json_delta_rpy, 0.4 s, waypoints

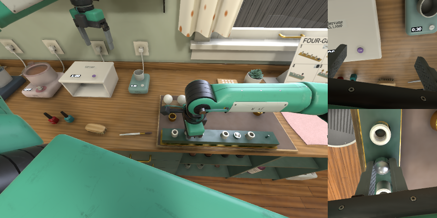R 366 7 922, 1 -1 -100, 91 41 1, 22. L 555 468 1119, 0 0 -100, 0 -100 0, 110. Base. Camera 126 26 1366, 58 20 -79, 32 -95 0

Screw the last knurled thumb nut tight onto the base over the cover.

{"right": {"position": {"x": -0.4, "y": 0.5, "z": -2.8}, "rotation": {"roll": 0.7, "pitch": 0.1, "yaw": -56.2}, "grip": 0.00}, "left": {"position": {"x": 0.2, "y": 0.2, "z": -0.2}, "rotation": {"roll": 0.1, "pitch": 0.0, "yaw": 0.0}}}
